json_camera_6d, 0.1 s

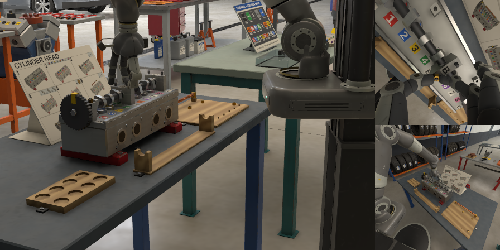R -187 -126 1888, -1 94 33, -42 -31 86, 8, tips 0 -19 158, 30 95 176, 0 13 160, -30 94 176. Base. Camera 614, -1 -96 -29
{"arm": {"position": [-0.187, -0.126, 1.888], "rotation": [-0.909, 0.127, -0.396, -0.416, -0.308, 0.856], "gripper": 0.008, "thumb": [0.000, -0.019, 0.158], "index": [0.030, 0.095, 0.176], "middle": [0.000, 0.013, 0.160], "ring": [-0.030, 0.094, 0.176]}, "base": [0.000, 0.000, 0.000]}

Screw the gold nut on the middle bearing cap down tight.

{"arm": {"position": [-0.186, -0.133, 1.888], "rotation": [-0.909, 0.127, -0.397, -0.417, -0.308, 0.855], "gripper": 0.014, "thumb": [0.000, -0.022, 0.158], "index": [0.030, 0.095, 0.177], "middle": [0.000, 0.016, 0.160], "ring": [-0.030, 0.094, 0.176]}, "base": [0.000, 0.000, 0.000]}
